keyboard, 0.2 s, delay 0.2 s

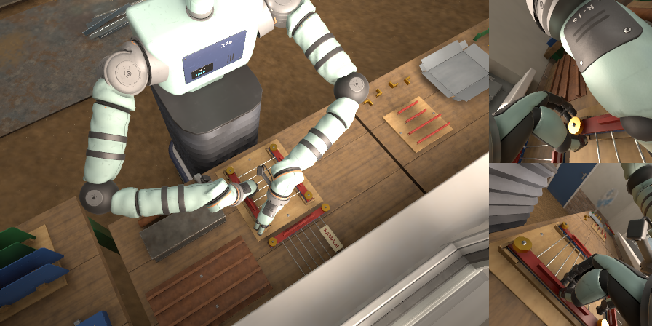R 6 969 347, 1 100 1, 86 -1 52, 1, tips 13 31 104, 21 44 105, 5 45 105. L 57 967 262, 0 100 0, 45 0 89, 34, tips 13 -15 104, 20 -62 105, 6 -63 105. Base. Camera 1001, 0 90 43, 100 0 0

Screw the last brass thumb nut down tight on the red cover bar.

R> x1 L> x12 thumb 0 -2 0 index 0 2 0 middle 0 3 0
